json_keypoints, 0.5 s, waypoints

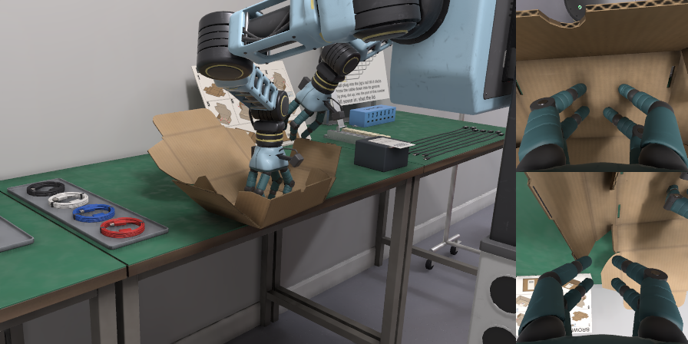R 519 -138 153, 53 2 -85, 0 100 3, 26, tips 18 -21 131, 19 21 131, -19 21 131, -19 -21 131. L 451 24 17, -2 -1 -100, -1 100 -1, 42, tips 18 30 131, 19 -29 131, -19 -26 130, -19 10 128. Base. Camera -353 907 426, 66 -70 -27, -72 -70 3
{"right": {"points": [454.6, -140.4, 253.9, 518.7, -160.7, 151.8, 518.8, -114.4, 153.2], "thumb": [18.3, -21.2, 130.7], "index": [18.6, 21.2, 130.9], "middle": [-18.6, 21.4, 130.9], "ring": [-18.6, -20.8, 130.8]}, "left": {"points": [453.2, 25.7, 137.0, 450.5, 55.6, 16.7, 450.9, -6.7, 17.3], "thumb": [18.3, 29.7, 130.7], "index": [18.6, -28.8, 131.1], "middle": [-18.6, -26.5, 130.4], "ring": [-18.6, 9.5, 127.8]}, "base": [0.0, 0.0, 0.000]}

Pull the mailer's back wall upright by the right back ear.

{"right": {"points": [486.7, -119.0, 193.6, 558.1, -128.2, 96.1, 555.6, -94.5, 97.0], "thumb": [18.3, -16.1, 130.7], "index": [18.6, 14.3, 130.7], "middle": [-18.6, 14.1, 130.8], "ring": [-18.6, -13.9, 130.6]}, "left": {"points": [452.6, 25.3, 127.9, 448.6, 53.4, 7.5, 448.6, -6.2, 8.4], "thumb": [19.2, 26.1, 131.6], "index": [18.6, -28.6, 131.2], "middle": [-18.6, -37.3, 132.4], "ring": [-18.6, 29.9, 131.5]}}
